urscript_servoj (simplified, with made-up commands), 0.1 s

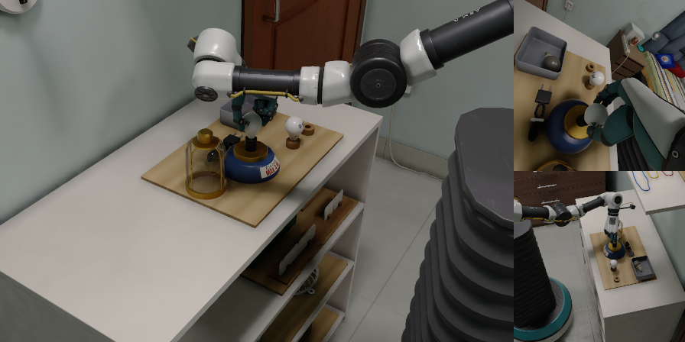R joints 49 -1 38 -29 -112 129, 527 -312 127, 0 0 -100, -68 -74 0, 38, tips 15 19 124, 24 73 125, 6 72 125, -10 42 56, -22 42 51. Torso joints 442. Base. Camera 326 796 803, 13 -80 -58, -98 -19 3
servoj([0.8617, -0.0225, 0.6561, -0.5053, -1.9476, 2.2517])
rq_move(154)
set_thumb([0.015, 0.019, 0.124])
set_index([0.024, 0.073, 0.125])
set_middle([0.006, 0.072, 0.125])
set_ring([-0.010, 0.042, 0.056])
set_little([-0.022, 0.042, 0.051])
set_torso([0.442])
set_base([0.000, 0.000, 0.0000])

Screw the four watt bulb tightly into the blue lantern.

servoj([0.8656, -0.0233, 0.6518, -0.5045, -1.9483, 2.2466])
rq_move(194)
set_thumb([0.015, 0.025, 0.123])
set_index([0.024, 0.069, 0.124])
set_middle([0.006, 0.068, 0.124])
